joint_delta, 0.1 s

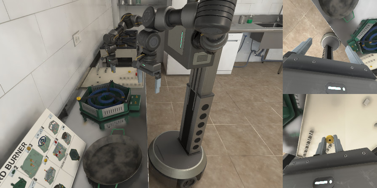R joints 85 56 -114 91 -63 -3 -78, 485 -459 111, 0 0 -100, 39 -92 0, 24. L joints 132 48 -120 128 -75 23 -172, 418 323 384, 0 0 -100, 38 -93 0, 110. Torso joints 874. Base. Camera 643 986 790, -23 -81 -54, -96 28 -1

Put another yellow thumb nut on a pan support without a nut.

R525464478515501505340476 L502500501500499502500500 T499 B500500500
